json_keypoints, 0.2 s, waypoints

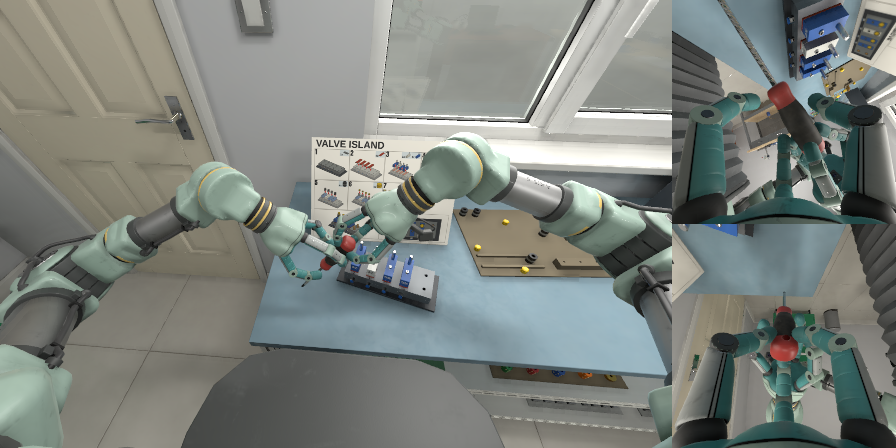R 433 9 998, -4 63 -78, -89 34 32, 21, tips 0 -18 145, 16 10 145, -17 9 146. L 421 48 965, 1 -71 -71, 100 0 1, 62, tips 0 39 147, 33 -19 146, -34 -20 146. Base. Head 5 46. Camera 107 7 1395, 69 6 -72, 8 -100 0
{"right": {"points": [437.5, -66.3, 1091.5, 450.9, 2.2, 991.7, 414.5, 16.1, 1004.8], "thumb": [0.0, -17.8, 145.4], "index": [15.5, 9.9, 144.8], "middle": [-17.0, 9.4, 145.7]}, "left": {"points": [420.0, 132.8, 1049.4, 461.8, 47.8, 965.1, 379.7, 47.6, 964.6], "thumb": [0.0, 39.1, 146.7], "index": [33.5, -19.4, 146.4], "middle": [-34.0, -19.9, 146.3]}, "base": [0.0, 0.0, 0.000], "head": [0.082, 0.798]}

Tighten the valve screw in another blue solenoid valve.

{"right": {"points": [437.4, -66.3, 1091.5, 444.1, 4.8, 994.2, 421.0, 13.6, 1002.6], "thumb": [0.0, -3.7, 138.4], "index": [0.2, -1.6, 134.8], "middle": [2.7, -0.9, 133.7]}, "left": {"points": [420.1, 147.9, 1063.2, 462.0, 63.0, 978.8, 379.6, 62.8, 978.3], "thumb": [0.0, 38.7, 147.0], "index": [33.6, -19.5, 146.3], "middle": [-34.3, -20.0, 146.2]}, "base": [0.0, -0.1, 0.000]}
